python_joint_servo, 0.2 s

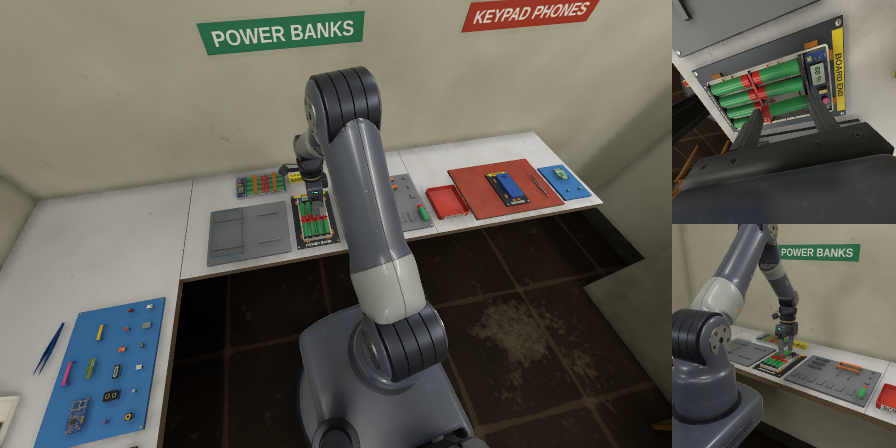R joints -3 54 77 1 53 -81, 550 29 835, -9 1 -100, 99 -11 -9, 64. Torso joints 512. Base. Camera 9 132 1525, 53 -17 -83, -31 -95 0
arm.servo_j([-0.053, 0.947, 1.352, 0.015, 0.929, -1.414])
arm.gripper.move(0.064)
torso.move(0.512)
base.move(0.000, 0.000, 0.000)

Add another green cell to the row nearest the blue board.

arm.servo_j([-0.056, 0.934, 1.393, 0.009, 0.853, -1.407])
arm.gripper.move(0.056)
